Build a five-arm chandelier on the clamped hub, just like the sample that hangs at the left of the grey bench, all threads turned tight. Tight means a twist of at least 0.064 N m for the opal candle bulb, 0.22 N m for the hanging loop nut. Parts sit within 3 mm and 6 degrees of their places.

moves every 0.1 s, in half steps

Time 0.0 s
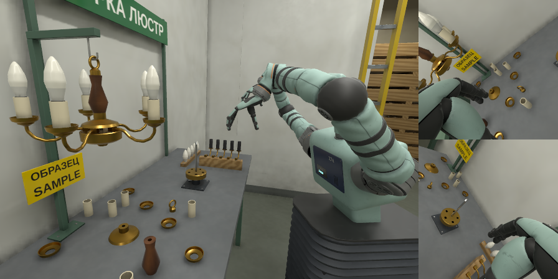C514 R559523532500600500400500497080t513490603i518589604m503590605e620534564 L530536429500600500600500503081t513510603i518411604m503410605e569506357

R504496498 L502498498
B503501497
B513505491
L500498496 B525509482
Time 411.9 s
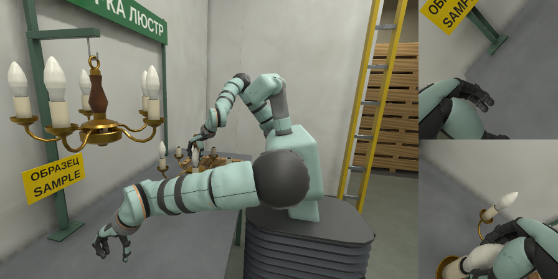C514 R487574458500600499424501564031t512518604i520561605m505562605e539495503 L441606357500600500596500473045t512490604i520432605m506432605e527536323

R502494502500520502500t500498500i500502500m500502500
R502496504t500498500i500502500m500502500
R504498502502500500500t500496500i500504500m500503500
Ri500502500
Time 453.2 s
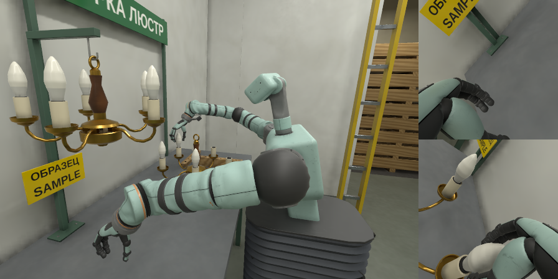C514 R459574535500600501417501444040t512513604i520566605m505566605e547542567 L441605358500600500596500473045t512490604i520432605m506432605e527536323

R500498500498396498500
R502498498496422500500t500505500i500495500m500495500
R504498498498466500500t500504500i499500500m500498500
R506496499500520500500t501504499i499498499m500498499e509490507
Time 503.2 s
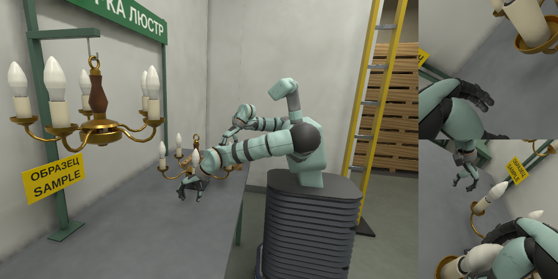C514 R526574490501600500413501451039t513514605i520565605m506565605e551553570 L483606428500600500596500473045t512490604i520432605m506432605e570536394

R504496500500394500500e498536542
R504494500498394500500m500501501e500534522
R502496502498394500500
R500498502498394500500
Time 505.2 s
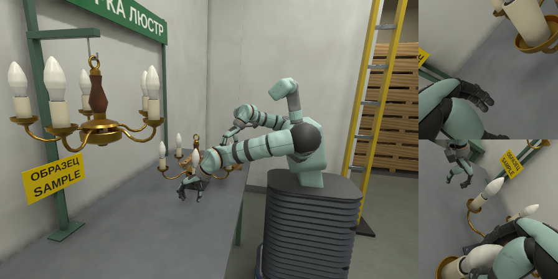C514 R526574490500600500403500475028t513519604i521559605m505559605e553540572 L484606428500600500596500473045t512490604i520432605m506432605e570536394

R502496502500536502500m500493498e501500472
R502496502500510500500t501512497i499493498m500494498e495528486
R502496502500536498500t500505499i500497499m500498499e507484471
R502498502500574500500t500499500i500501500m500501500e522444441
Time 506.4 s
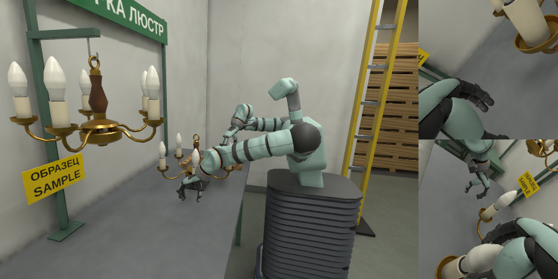C514 R526574490501600501422501437041t513513604i521567605m506567605e551555573 L484606428500600500596500473045t512490604i520432605m506432605e570536394

R502496500498402500500
R502496502498402500500
R502498502498404500500
R502498502500404500500
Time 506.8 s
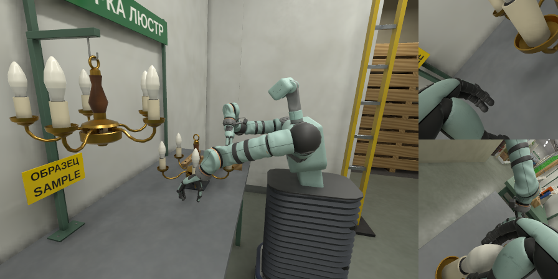C514 R526574490500600501485501401041t513512604i521567605m506566605e551563574 L484606428500600500596500473045t512490604i520432605m506432605e570536394

R502498502500404500500
R502496500500404500500t500502500i499498500m500498500
R504496500500402500500t500505500i499495500m500495500
R506498501500404500500t500505500m500495500e512444420
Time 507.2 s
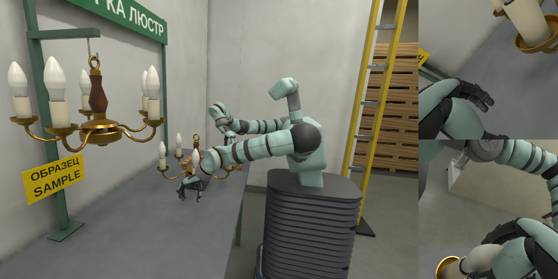C514 R526574490501600500556500417036t513515604i520564605m506563605e552559561 L484606428500600500596500473045t512490604i520432605m506432605e570536394

R504498502498438502500t500505500i500495500m500495500
R502496502500478502500t500504500i500495500m500496500
Rt500502500i500499500m500499500
R502496504t500509498i500496499m500496498
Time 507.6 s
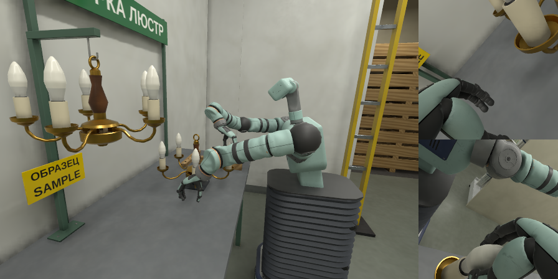C514 R526574489500600500571500429031t513517605i520561606m506561606e553554555 L484605428500600500596500473045t512490604i520432605m506432605e570536394

Rt501516496i499493498m500493497
R504496504500502500500t501518495i499491498m499491497
R504496504500534500500t501518495i499490498m499490497
R502498502500574502500i499490498
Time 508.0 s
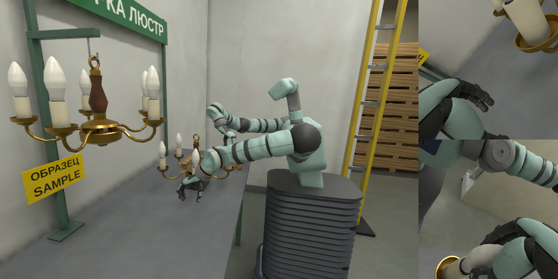C514 R526574490500600501556501417028t513519604i520560605m505560605e553555558 L484606428500600501596500473045t512490604i520432605m506432605e570536394

R504498504500592502500e489524584
R502498504498596500500
R502498502498598500500
R502498502498596500500
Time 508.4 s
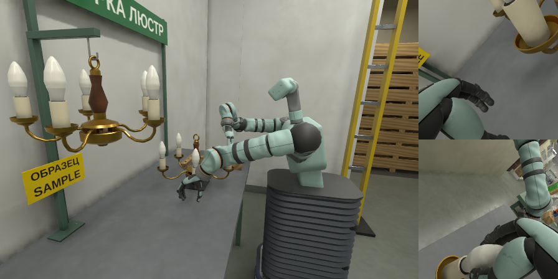C514 R526574490500600501487501401028t512519604i520560605m505560605e551557575 L484605428500600500596500473045t512490604i520432605m506432605e570536394

R502496502498564500500
R502496502498526500500
hold
Rt505517496
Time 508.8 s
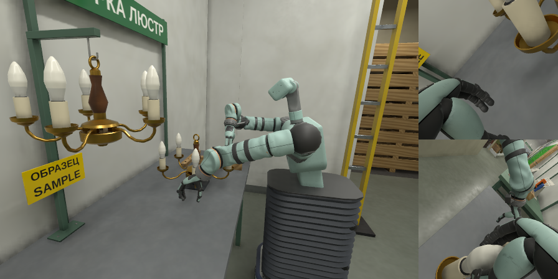C514 R526574490500600500467500405027t510519604i520559605m505560605e551554579 L484606428500600500596500473045t512490604i520432605m506432605e570536394

R500498502500502500500
R500498502500520500500t505516496i499492498
R502496502500542500500m500492498
R502496502500536500500
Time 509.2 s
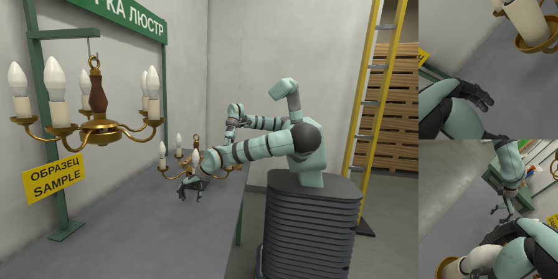C514 R526574490500600500450500413027t511519604i521559605m505560605e552551579 L484606428500600500596500473045t512490604i520432605m506432605e570536394

R502498502500516500500t505515496
hold
Rt507514497
R502496502500502500500m500493498
R502496502500522500500e502494496
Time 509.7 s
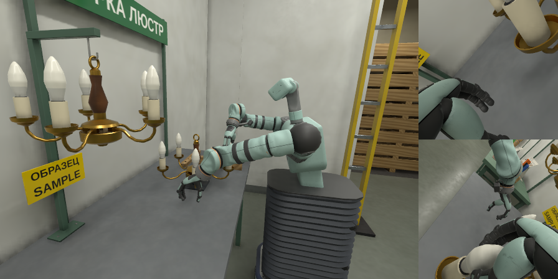C514 R526574490501600500445500416027t511519604i521559605m505559605e552550580 L484606428500600500596500473045t512490604i520432605m506432605e570536394

R502498502500544500500t507515497
R504498502500536502500
R506496501500516502500
Rt510513497i497493498m500495498
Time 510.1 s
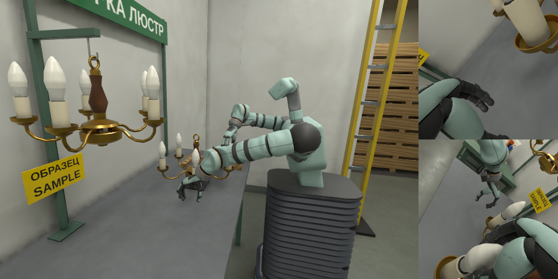C514 R526574490500600500429500429027t509520604i521560605m505558605e552546579 L484606428500600500596500473045t512490604i520432605m506432605e570536394

Rt510512498i497493499
Rt508510498i498494499m500496499
Rt503504500i500497500m500499500
Rt499500500i501499500m500501501
Rt499499500i501500500m500501500
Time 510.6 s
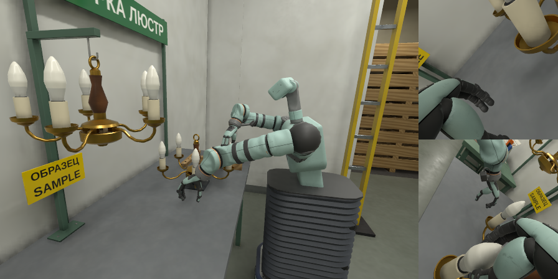C514 R526574490500600500429500429028t510519604i521561606m506559605e552545579 L484606428500600500596500473045t512490604i520432605m506432605e570536394

Rt499498500i501501500m500502500
Rt500498500i500502500m500503500
Rt500495500i500504500m500505500
Rt502493500i499506500m500508500
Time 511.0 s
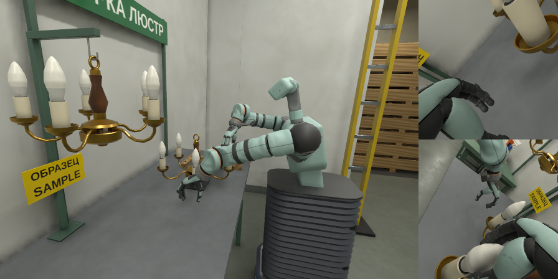C514 R526574490500600500429500429034t509516604i521564606m505562605e552545579 L484606428500600500596500473045t512490604i520432605m506432605e570536394

Rt503495500i499504500m500506500
Rt503497500m500503500
hold
hold
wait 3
